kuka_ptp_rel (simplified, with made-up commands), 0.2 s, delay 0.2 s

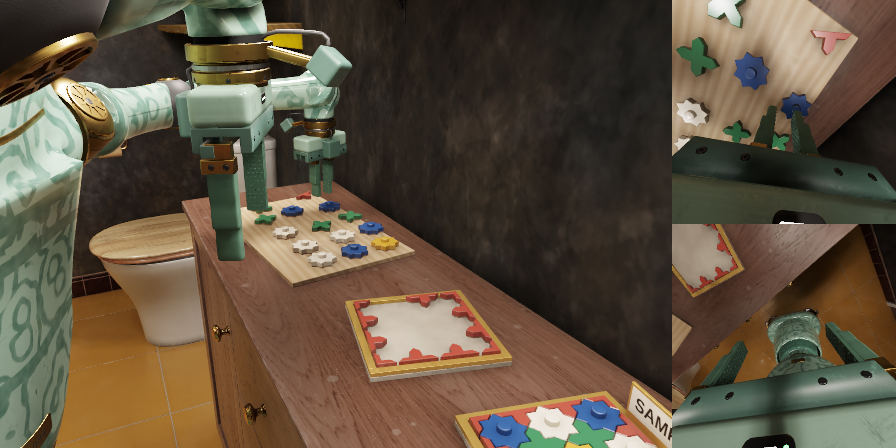R joints 136 13 -89 105 -96 110 -123, 412 3 1000, 0 0 -100, 0 -100 0, 110. L joints 55 86 -36 69 122 -110 -28, 433 674 818, 0 0 -100, 70 72 0, 22. Torso joints 166. Base. Camera 515 -450 1169, -5 93 -36, 100 4 -3

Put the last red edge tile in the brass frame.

L: PTP_REL {A1 4.38, A2 -3.61, A3 1.39, A4 -10.40, A5 -5.33, A6 -1.95, A7 -4.26}
